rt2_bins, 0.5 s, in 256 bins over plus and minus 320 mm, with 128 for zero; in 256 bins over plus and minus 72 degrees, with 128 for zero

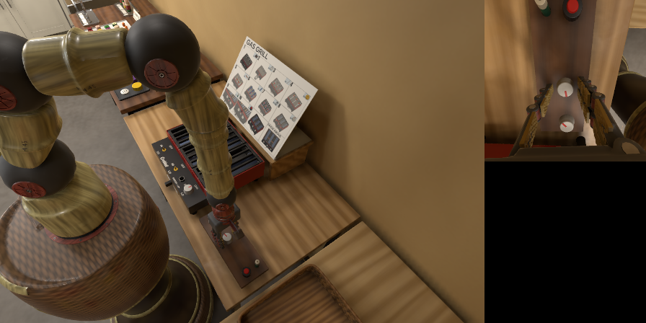R 320 -232 40, 0 0 -100, -99 16 -1, 50. Base. Camera 79 -542 946, 45 43 -78, 69 -72 0

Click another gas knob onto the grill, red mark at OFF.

0 128 128 128 128 128 128 209 128 128 128
